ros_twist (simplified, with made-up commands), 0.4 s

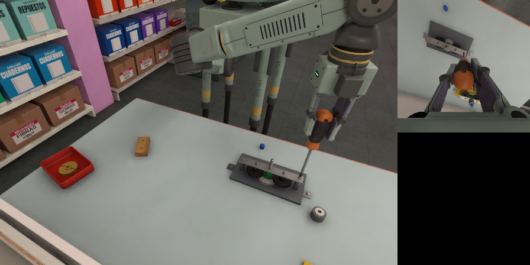R 530 426 215, 0 0 -100, -48 88 0, 30. Base. Camera 1002 440 520, -64 -45 -63, -57 82 0

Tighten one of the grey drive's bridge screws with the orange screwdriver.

twist: {linear: {x: -0.002, y: 0.002, z: -0.006}, angular: {x: 0.00, y: 0.00, z: -1.84}}
gripper: {position: 0.000}
cmd_vel: {linear: {x: 0.000, y: 0.000}, angular: {z: 0.000}}
